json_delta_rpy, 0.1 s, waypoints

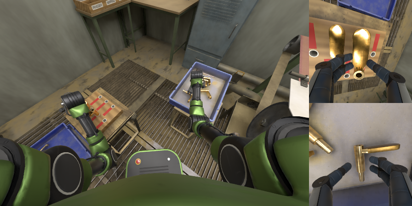R 665 -380 538, -5 3 -100, -74 67 6, 40, tips 0 -29 145, 12 28 147, -12 28 146. L 485 467 679, 20 22 -95, 57 77 30, 28, tips 0 22 145, 12 -25 146, -12 -22 146. Base. Head -4 58. Camera 102 -4 1283, 53 -4 -85, -7 -100 0

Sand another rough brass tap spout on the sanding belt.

{"right": {"position": {"x": -0.4, "y": -0.8, "z": -24.8}, "rotation": {"roll": 0.0, "pitch": -0.1, "yaw": 0.0}, "thumb": {"thumb_x": 0.0, "thumb_y": -0.1, "thumb_z": -0.2}, "index": {"index_x": 0.0, "index_y": 0.2, "index_z": -0.2}, "middle": {"middle_x": 0.0, "middle_y": 0.3, "middle_z": -0.3}}, "left": {"position": {"x": -0.3, "y": -0.8, "z": -8.7}, "rotation": {"roll": 0.1, "pitch": -0.2, "yaw": -0.1}, "grip": 0.11, "thumb": {"thumb_x": 0.0, "thumb_y": -16.8, "thumb_z": -6.0}, "index": {"index_x": 0.0, "index_y": 17.8, "index_z": -5.9}, "middle": {"middle_x": 0.0, "middle_y": 13.7, "middle_z": -4.3}}, "base": {"forward": -0.4, "left": 0.0, "turn_left": 0.0}, "head": {"pan": -0.9, "tilt": -0.3}}
